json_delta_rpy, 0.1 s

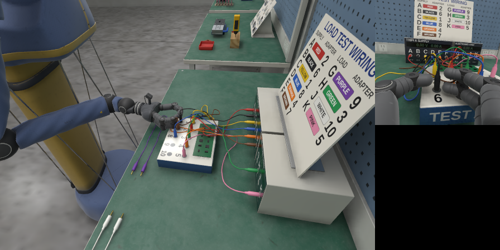R 565 -213 872, 95 -31 -3, -31 -95 1, 18, tips 0 -20 159, 15 21 160, -15 20 160. Base. Camera 640 -906 1416, -5 76 -65, 100 2 -5

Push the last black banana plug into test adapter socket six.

{"arm": {"position": {"x": -9.8, "y": 2.7, "z": 3.0}, "grip": 0.15}}
